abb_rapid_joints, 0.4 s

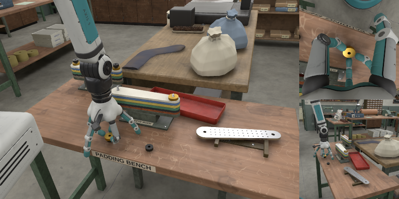R joints 16 43 124 -1 14 -57, 445 -111 816, 0 0 -100, 75 66 0, 33, tips 0 -25 132, 90 -29 145, 15 20 132, -14 18 131, -89 -29 145. Torso joints 753. Base. Camera -136 -369 1333, 83 17 -53, 16 -99 -6
MoveAbsJ [16.0,42.8,123.8,-0.6,13.5,-56.7], vmax, fine, tool0;
g_MoveTo 32.5;
Set_thumb [0.0,-25.1,131.9];
Set_index [89.7,-29.3,144.8];
Set_middle [14.8,19.8,131.7];
Set_ring [-13.7,18.5,131.4];
Set_little [-89.0,-28.7,145.4];
Set_torso [753.2];
Set_base [0.0,0.0,0.0];

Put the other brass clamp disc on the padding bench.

MoveAbsJ [17.0,34.0,125.7,-0.5,20.3,-58.3], vmax, fine, tool0;
g_MoveTo 37.7;
Set_thumb [0.0,-27.9,132.4];
Set_index [104.0,-33.7,136.2];
Set_middle [16.0,22.3,132.3];
Set_ring [-14.9,21.0,132.0];
Set_little [-108.3,-35.1,132.8];
Set_base [-0.2,0.1,0.0];
